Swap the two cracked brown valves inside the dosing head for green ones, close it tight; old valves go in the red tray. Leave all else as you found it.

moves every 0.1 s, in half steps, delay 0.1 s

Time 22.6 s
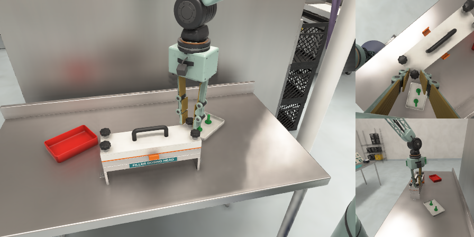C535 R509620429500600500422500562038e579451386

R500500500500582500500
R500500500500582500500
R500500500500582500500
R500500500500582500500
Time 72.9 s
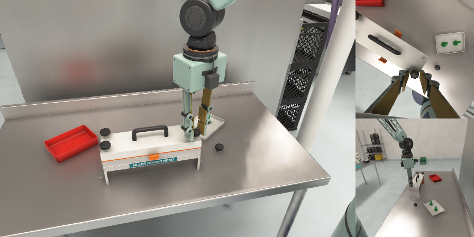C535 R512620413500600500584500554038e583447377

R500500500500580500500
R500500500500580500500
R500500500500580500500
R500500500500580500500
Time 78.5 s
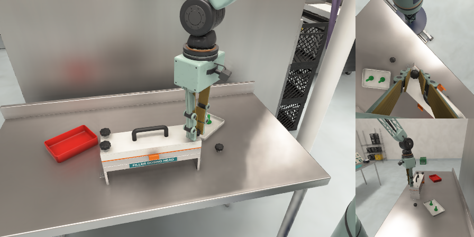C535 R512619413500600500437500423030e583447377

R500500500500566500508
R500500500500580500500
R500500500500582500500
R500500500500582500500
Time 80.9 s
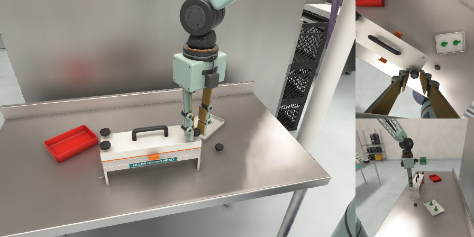C535 R513619414500600500585500553038e583447377

R500500500500580500500
R500500500500580500500
R500500500500580500500
R500500500500580500500
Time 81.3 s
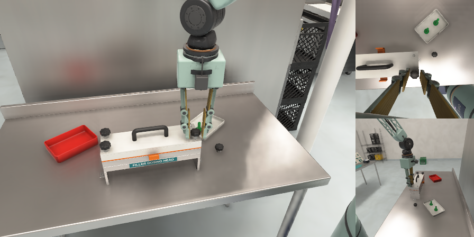C535 R513619414500600500600500496038e583447377

R500500500500580500500
R500500500500580500500
R500500500500580500500
R500500500500580500500
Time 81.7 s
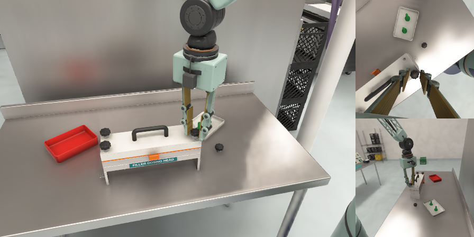C535 R513619414500600500581500441038e583447377

R500500500500580500500
R500500500500580500500
R500500500500580500500
R500500500500580500500
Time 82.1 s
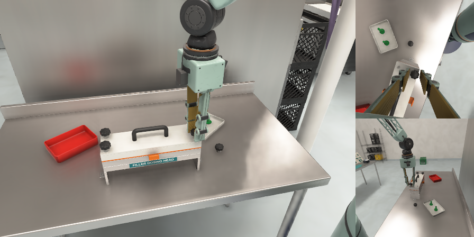C535 R513619414500600500533500406038e583447377

R500500500500568500462
R500500500500514500500
R500500500500454500500
R500500500500424500500
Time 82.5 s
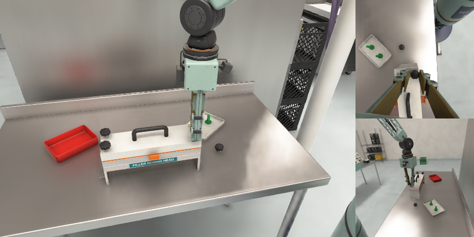C535 R513619414500600500506500400031e583447377

R500498500500418500500
R500498500500418500500
R500498500500418500500
R500498500500420500500
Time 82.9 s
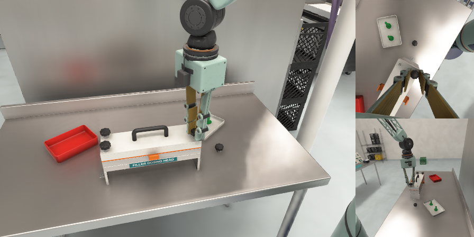C535 R513619414500600500562500421030e583447377

R500498500500420500500
R500498500500420500500
R499498498500420500500
R499498498500420500500
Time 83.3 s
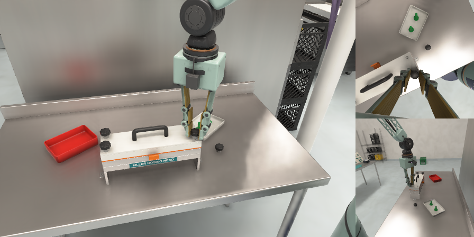C535 R512619414500600500595500470030e583447377

R500498500500418500500
R500498500500420500500
R500498500500420500500
R499498498500420500500
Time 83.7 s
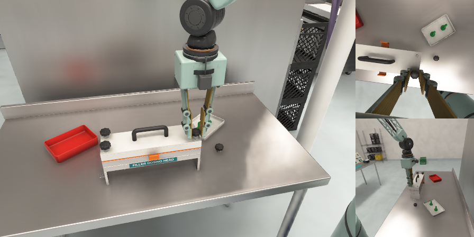C535 R512619414500600500596500529030e583447377

R500498500500420500500
R500498500500420500500
R500498500500420500500
R500498500500420500500
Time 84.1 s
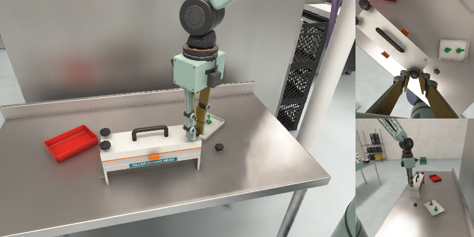C535 R512619414500600500563500578030e583447377

R500498500500420500500
R502498499500420500500
R500498500500420500500
R500498500500418500500
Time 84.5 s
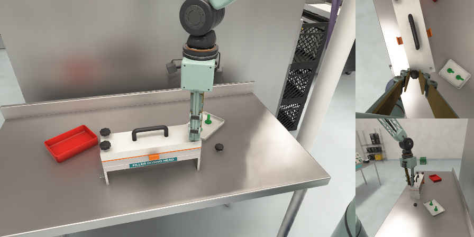C535 R512619414500600500508500600030e583447377

R500498500500418500500
R500498500500420500500
R500498500500420500500
R500498500500420500500
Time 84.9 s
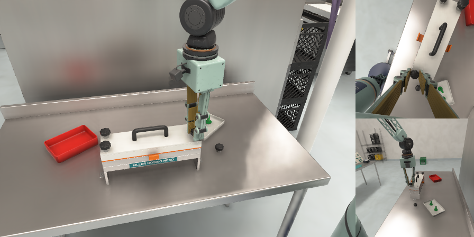C535 R512619413500600500450500587030e583447377

R500498500500420500500
R500498500500420500500
R500498500500420500500
R501498502500420500500
